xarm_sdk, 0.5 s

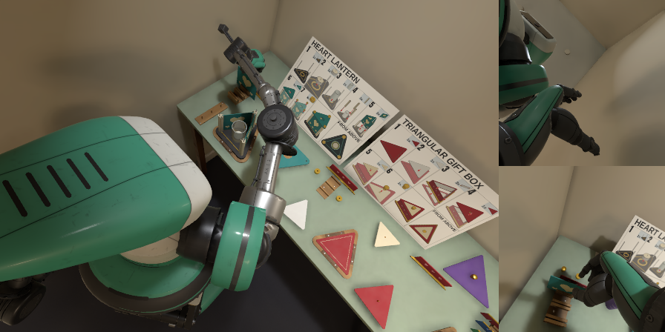R 730 -82 152, 15 15 -98, 75 -66 1, 12, tips 15 28 125, 15 66 125, 6 43 74, -10 40 66, -21 39 59. L 223 305 240, 53 65 54, 3 62 -78, 96, tips 15 12 123, 21 -106 124, 4 -106 125, -13 -107 122, -28 -104 102. Base. Camera -22 -181 945, 40 0 -92, 23 -97 10
right.set_servo_cartesian([729.8, -82.0, 152.3, 179.2, -12.0, 48.6])
right.set_gripper_position(107)
right.move_thumb(15.5, 27.6, 124.6)
right.move_index(15.2, 66.1, 125.3)
right.move_middle(6.1, 43.2, 74.0)
right.move_ring(-9.9, 39.9, 66.2)
right.move_little(-21.5, 38.8, 59.2)
left.set_servo_cartesian([223.0, 304.6, 239.9, -55.4, 18.2, -27.0])
left.set_gripper_position(850)
left.move_thumb(15.1, 12.0, 123.1)
left.move_index(21.1, -105.7, 124.2)
left.move_middle(4.0, -106.3, 125.3)
left.move_ring(-12.5, -106.9, 121.6)
left.move_little(-28.1, -104.4, 102.2)
base.move(0.0, 0.0, 0.0)

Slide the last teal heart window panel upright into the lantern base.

right.set_servo_cartesian([736.8, -82.0, 133.3, 178.4, -12.1, 46.8])
right.set_gripper_position(106)
right.move_thumb(15.5, 27.8, 124.5)
right.move_index(15.4, 65.9, 125.7)
right.move_middle(5.7, 43.6, 73.7)
right.move_ring(-9.9, 40.0, 66.2)
right.move_little(-21.2, 38.7, 59.2)
left.set_servo_cartesian([222.5, 304.5, 240.1, -55.3, 18.1, -27.0])
base.move(-0.1, 0.0, 0.0)
